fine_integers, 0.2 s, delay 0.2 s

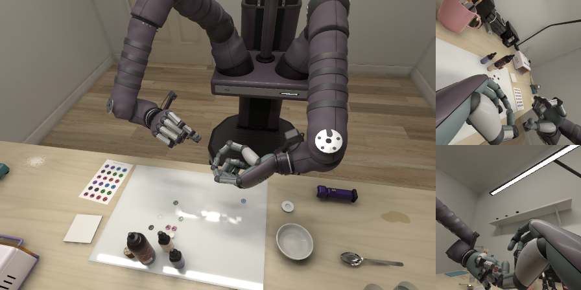R 650 -144 920, 33 90 -28, 56 5 83, 11, tips 16 23 121, 16 62 123, 6 35 80, -9 32 70, -22 32 62. L 669 -104 889, -43 -90 -6, -83 37 41, 0, tips 17 -29 121, 17 -53 123, 7 -35 76, -9 -32 67, -22 -32 60. Camera 1041 -12 1338, -66 -15 -73, -18 98 -4
64989,-14354,91995,-10355,-21944,-18151,1054,1553,2289,12122,1588,6188,12255,635,3497,7984,-852,3239,7026,-2217,3163,6249,66891,-10391,88929,11582,-11835,5371,8,1660,-2898,12111,1681,-5300,12259,682,-3513,7581,-891,-3228,6706,-2230,-3177,5987

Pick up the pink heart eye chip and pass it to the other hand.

66232,-10518,91155,-10186,-21878,-18479,1060,1558,2280,12123,1531,6137,12266,628,3464,7958,-850,3239,7037,-2216,3162,6258,66839,-9183,90410,10283,-8987,5881,19,1663,-2944,12080,1664,-5185,12209,673,-3520,7579,-893,-3229,6696,-2232,-3178,5979
